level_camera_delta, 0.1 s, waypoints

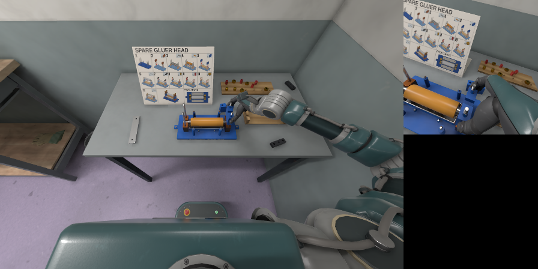R 133 487 396, -42 91 0, 1 0 100, 70, tips 15 6 126, 23 90 126, 7 90 125, -10 43 56, -22 42 50. Base. Head 0 60. Camera 605, 0 86 50, 100 0 0

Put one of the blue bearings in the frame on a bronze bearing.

R500522500500500494484t500515499i500492500m500491499r500499500l501499501 E496499
